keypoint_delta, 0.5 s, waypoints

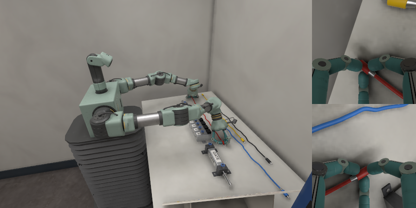R 338 712 720, 20 86 -48, -65 -25 -72, 15, tips 0 -16 132, 13 7 132, -12 8 132. L 263 709 1342, 4 78 62, 85 31 -44, 13, tips 0 16 132, 11 -6 132, -13 -8 132. Base. Camera 718, -5 49 87, 100 9 0

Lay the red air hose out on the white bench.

R499500501490496488510503510t500504498i492497496m506496496 L500501500488497507510504495t500496498i496502497m506505496 B500500500
